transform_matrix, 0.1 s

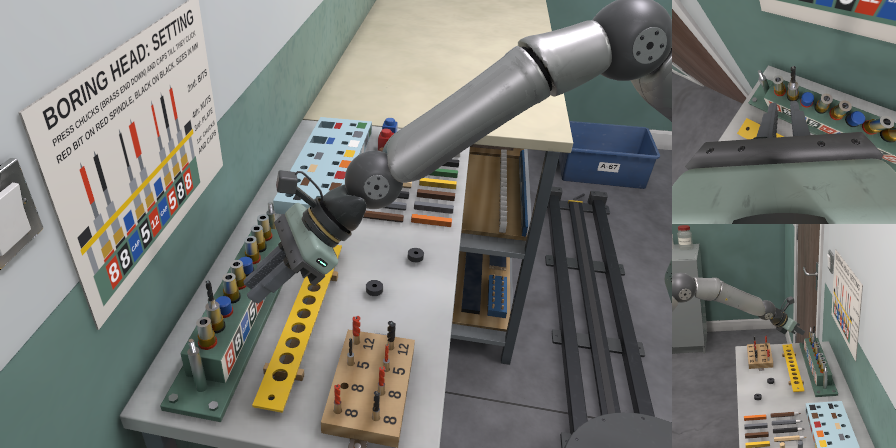R 782 286 959, 67 38 -64, 50 -87 0, 18. Base. Camera 527 861 1515, 19 -79 -59, -97 -22 -2
matrix: 0.554 0.496 0.669 0.782 0.317 -0.869 0.381 0.286 0.770 0.000 -0.638 0.959; gripper: 0.018
base: 0.000 0.000 0.000

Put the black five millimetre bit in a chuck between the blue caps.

matrix: 0.557 0.497 0.665 0.724 0.318 -0.868 0.381 0.284 0.767 -0.001 -0.642 0.945
